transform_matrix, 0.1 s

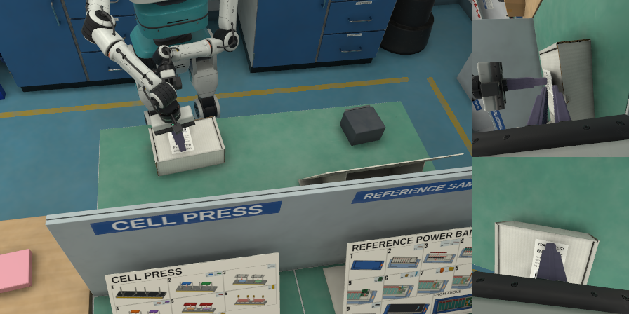R 623 -132 94, 2 14 -99, -9 -99 -14, 0. L 515 -121 107, 94 -9 -34, -34 4 -94, 12. Base. Camera 1522 -310 1272, -55 23 -81, 35 94 3
right matrix: 0.996 -0.087 0.017 0.623 -0.089 -0.986 0.141 -0.132 0.005 -0.142 -0.990 0.094; gripper: 0.000
left matrix: -0.101 -0.340 0.935 0.515 -0.995 0.037 -0.094 -0.121 -0.002 -0.940 -0.342 0.107; gripper: 0.012
base: 0.000 0.000 0.000

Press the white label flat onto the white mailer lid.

right matrix: 0.996 -0.085 0.015 0.622 -0.086 -0.986 0.142 -0.132 0.002 -0.143 -0.990 0.096
left matrix: -0.101 -0.340 0.935 0.494 -0.995 0.037 -0.094 -0.119 -0.003 -0.940 -0.342 0.110
